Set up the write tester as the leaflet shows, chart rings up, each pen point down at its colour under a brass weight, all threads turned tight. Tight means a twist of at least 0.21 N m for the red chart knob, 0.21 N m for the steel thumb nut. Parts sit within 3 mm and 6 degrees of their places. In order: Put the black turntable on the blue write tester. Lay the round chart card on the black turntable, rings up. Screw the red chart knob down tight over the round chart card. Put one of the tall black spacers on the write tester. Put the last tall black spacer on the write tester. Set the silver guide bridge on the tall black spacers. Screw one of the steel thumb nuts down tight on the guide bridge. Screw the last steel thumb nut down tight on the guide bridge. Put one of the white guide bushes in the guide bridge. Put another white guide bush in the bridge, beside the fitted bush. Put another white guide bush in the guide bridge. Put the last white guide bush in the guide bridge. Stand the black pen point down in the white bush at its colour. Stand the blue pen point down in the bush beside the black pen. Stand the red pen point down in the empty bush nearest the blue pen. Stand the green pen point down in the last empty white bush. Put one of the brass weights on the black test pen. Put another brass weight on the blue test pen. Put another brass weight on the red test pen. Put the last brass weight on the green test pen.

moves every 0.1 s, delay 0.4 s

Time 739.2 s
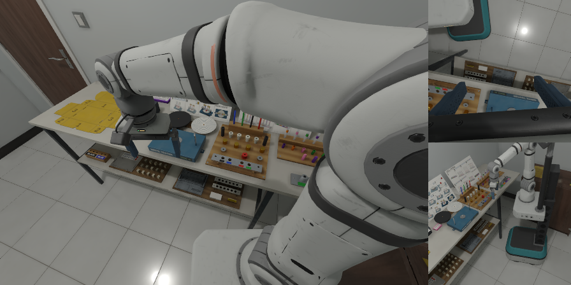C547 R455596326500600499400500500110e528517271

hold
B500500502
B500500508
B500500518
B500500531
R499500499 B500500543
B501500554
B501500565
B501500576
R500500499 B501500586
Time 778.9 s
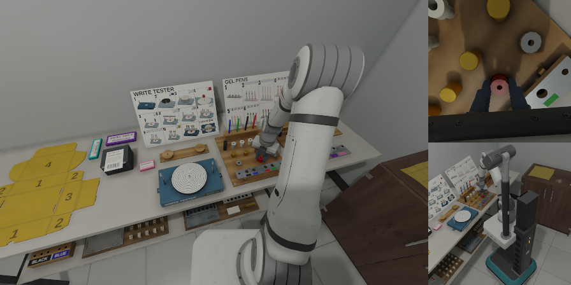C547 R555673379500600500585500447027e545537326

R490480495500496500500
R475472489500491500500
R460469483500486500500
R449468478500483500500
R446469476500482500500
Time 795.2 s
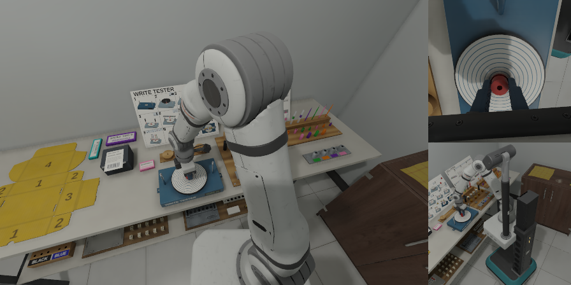C547 R469661348500600499515499401027e505528303

R500500501500561500500
R500500501500561500500
R500500501500561500500
R500500501500560500500
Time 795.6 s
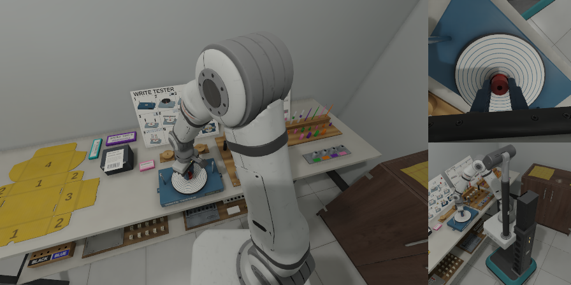C547 R469661348500600499434499425027e505528303

R500500501500560500500
R500500501500561500500
R501500501500561499500
R501500501500560499500
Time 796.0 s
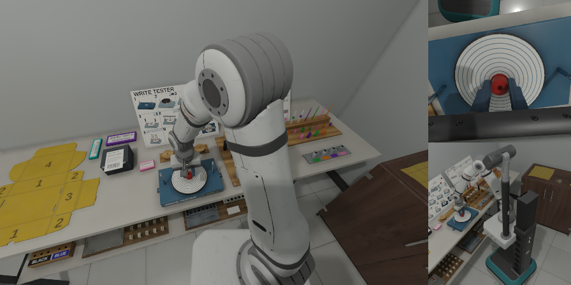C547 R469661348500600499400500503027e505528303

R501500501500560500500
R501500501500561500500
R501500500500561500500
R501500500500561500500
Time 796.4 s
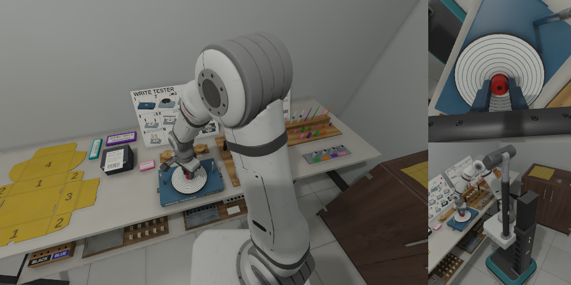C547 R469661348500600499438501578027e505528303

R501500500500556500510
R501500500500536500507
R501500500500509500500
R500500500500478500500
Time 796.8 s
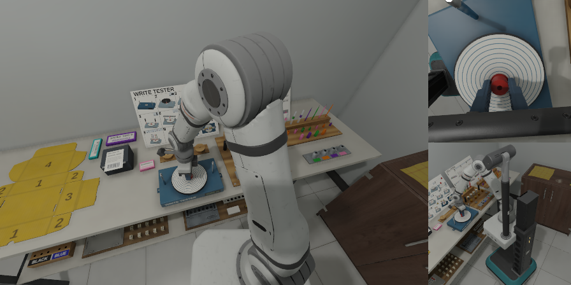C547 R469661348500600499520501598027e505528303

R500500500500454500500
R500500500500442500500
R500500500500439500500
R500500500500439500500
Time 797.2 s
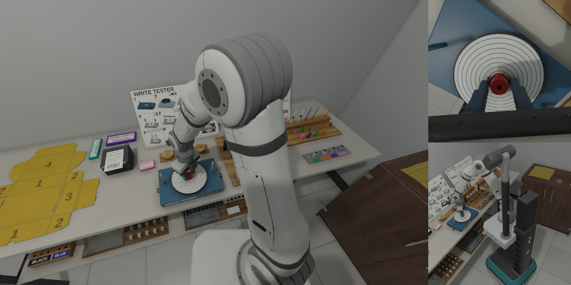C547 R469661348500600499554501584034e505528303

R500499500500440500500
R500499500500440500500
R500500500500440500500
R500500500500440500500
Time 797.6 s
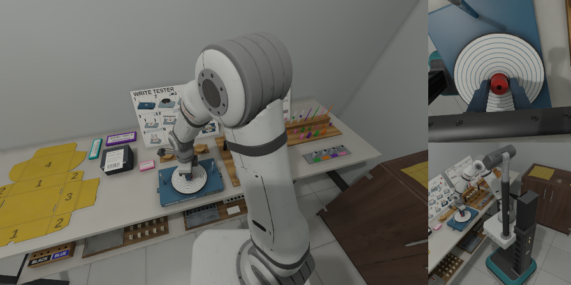C547 R469661348500600499475501597034e505528303

R500500500500440500500
R500500500500440500500
R500500500500440500500
R500500500500440500500
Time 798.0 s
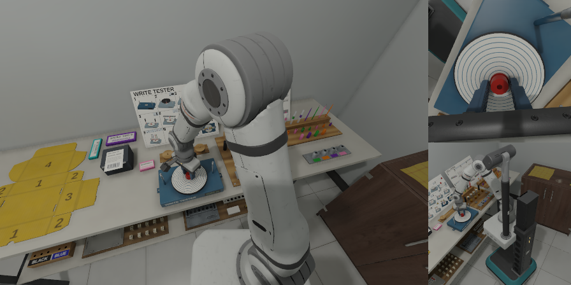C547 R469661348500600499410500544034e505528303

R500499500500439500500
R500499500500439500500
R500500500500440500500
R500500500500440500500
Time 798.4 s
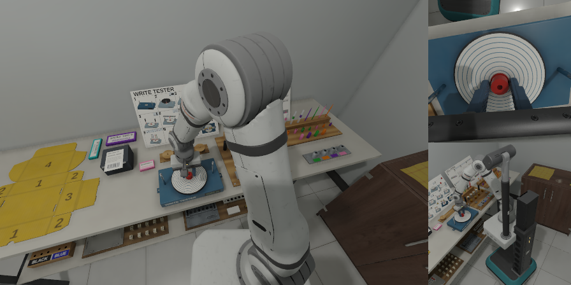C547 R469661348500600499409500460034e505528303

R500500500500440500500
R500500500500440500500
R500500500500440500500
R500500500500439500500
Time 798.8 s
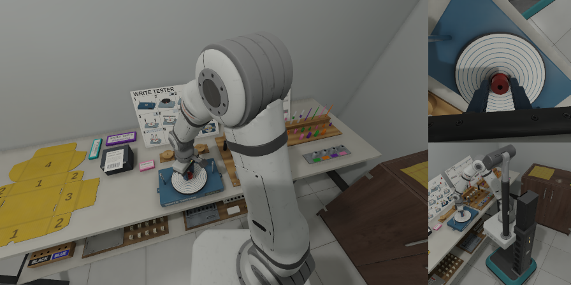C547 R469661348500600499472499404034e505528303

R500500499500439500500
R500500499500440500500
R500500500500444501487
R500499500500464501500
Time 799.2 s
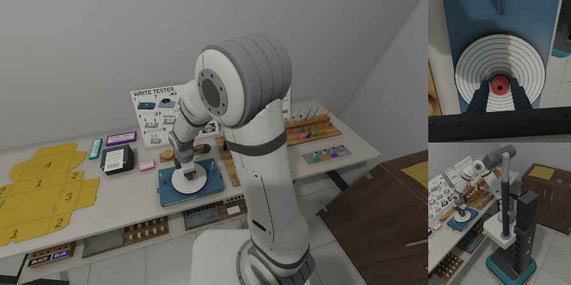C547 R469661348500600499555499417034e505529304

R500499500500485500500
R500500500
hold
hold
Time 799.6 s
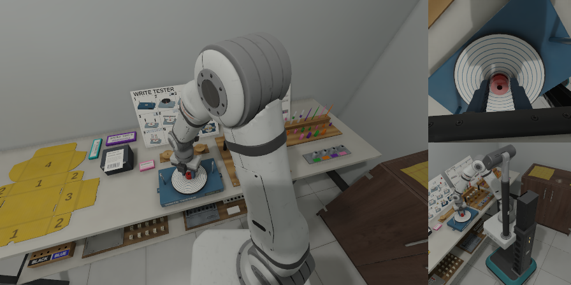C547 R469661348500600499599500483031e505528303

R500500500500500500493
R500500500500500500504
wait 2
R500500500500524500500
R500500500500549500500
R500500500500560500500
R500500500501560500500
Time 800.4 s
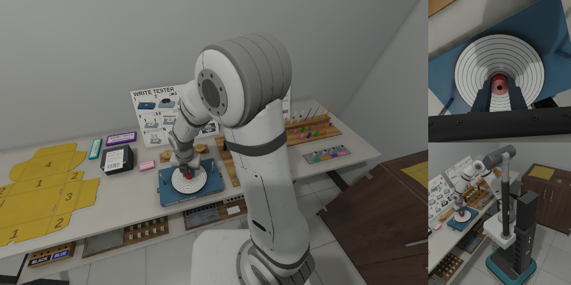C547 R469661348500600499599499490025e505528304

R500500500500560500500
R500500500500561500500
R500500500500561500500
R500500500500560500500
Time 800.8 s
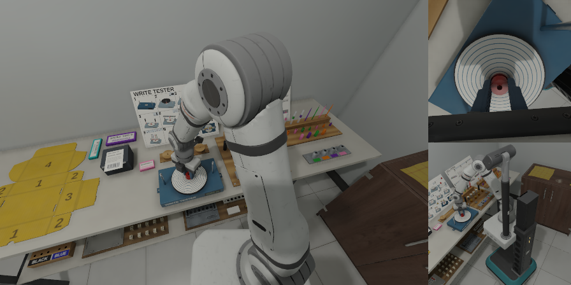C547 R469661348500600499572499431025e505528303

R500500500500560500500
R500500500500561500500
R500500500500561500500
R500500500500560500500
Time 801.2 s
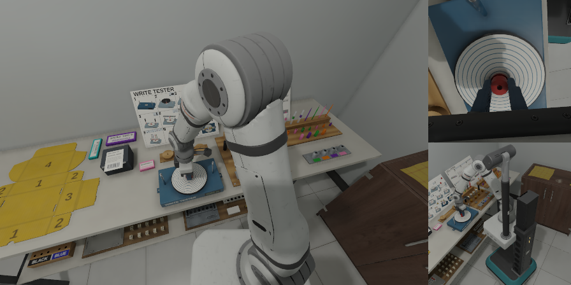C547 R469661348500600499493499400025e505528303

R500500500500560499500
R500500500500561500500
R500500500500561500500
R500500500500560500500
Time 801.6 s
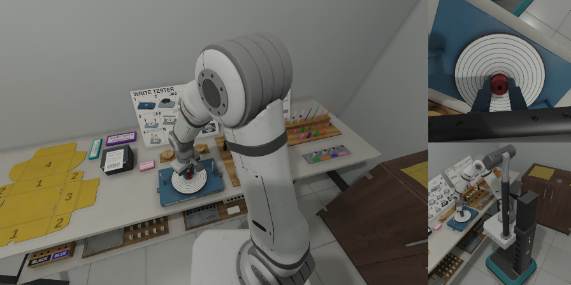C547 R469661348500600499419500441025e505528303

R500500500500560500500
R500500500500561500500
R500500500500561500500
R500500500500561500500
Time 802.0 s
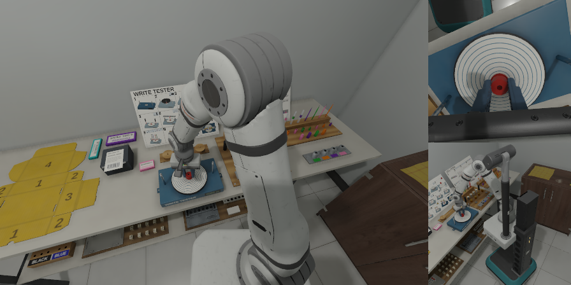C547 R469661348500600499403501524025e505528303

R501500500500560500500
R501500500500560500500
R501500500500561500500
R501500500500557500510
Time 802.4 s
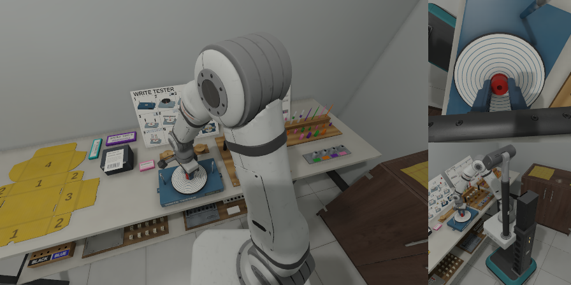C547 R469661348500600499456501590025e505528303

R501500500500536500509
R500500500500509500500
R500500500500477500500
R500500500500454500500
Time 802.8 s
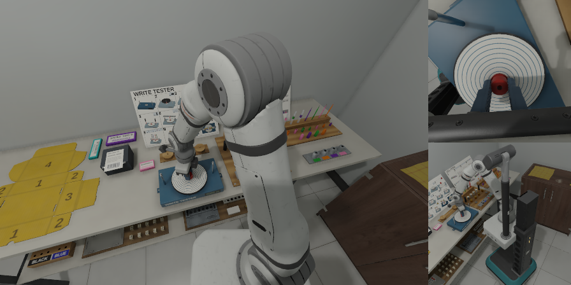C547 R469661348500600499540501592025e505528303

R500500500500442500500
R500500500500440500500
R500500500500440500500
R500499500500440500500
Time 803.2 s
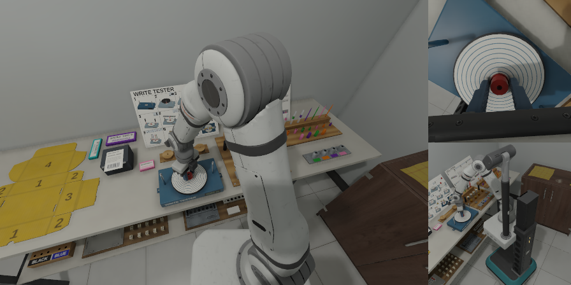C547 R469661348500600499538501592034e505529304

R500499500500440500500
R500500500500439500500
R500500500500439500500
R500500500500440500500
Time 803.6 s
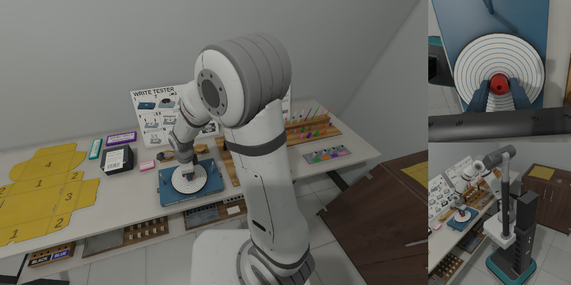C547 R469661348500600499455501589034e505528303

R500500500500440500500
R500500500500440500500
R500500500500440499500
R500499500500440499500
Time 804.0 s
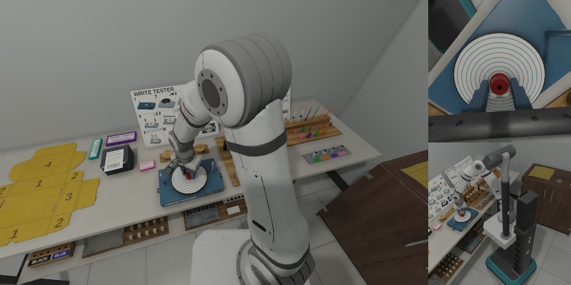C547 R469661348500600499403500523034e505528303

R500500500500440500500
R500500500500440500500
R500500500500440500500
R500499499500439500500
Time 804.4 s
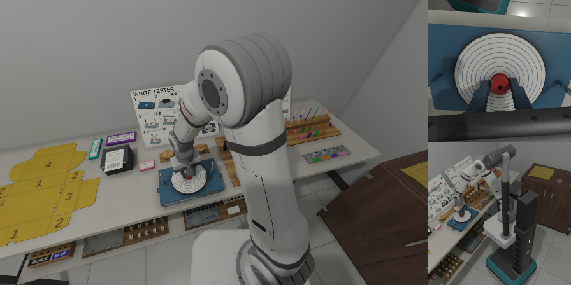C547 R469661348501600499420500441034e505529303

R500500500500439500500
R501500500500440500500
R500500500500440500500
R500500500500440500500
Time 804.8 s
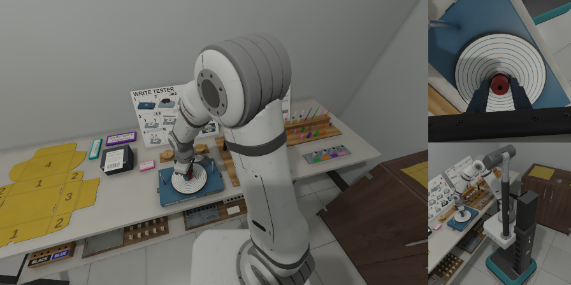C547 R469661348500600499493499400034e505528303

R500500500500440500500
R500500500500444500484
R500499500500463500500
R500499500500485500500
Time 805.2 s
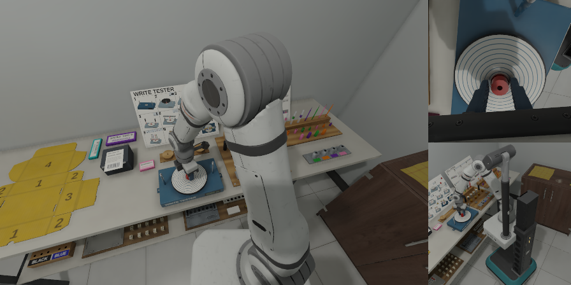C547 R469661348500600499572499431034e505529304

R500500500500497500500
hold
hold
hold
